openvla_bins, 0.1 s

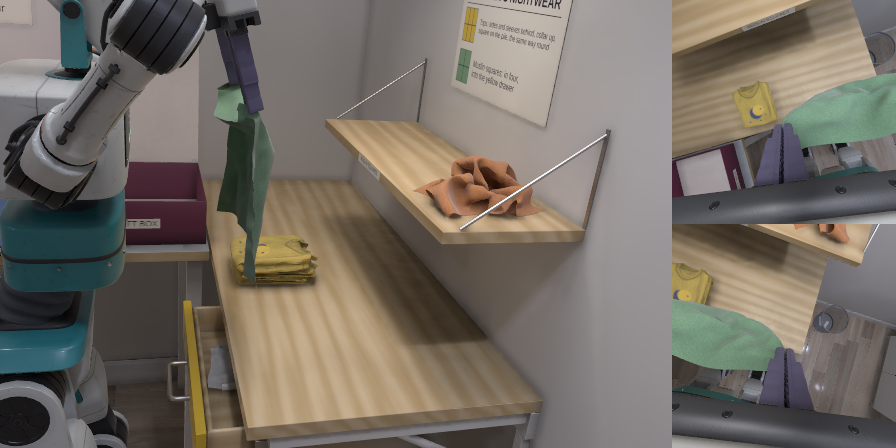R -129 -188 1024, 19 90 38, 39 29 -87, 2. L -193 -281 1245, 17 87 46, 10 45 -89, 2. Base. Camera 1504, 9 -93 -36

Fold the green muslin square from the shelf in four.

124 130 127 126 128 129 9 124 129 130 128 126 129 6 128 128 128
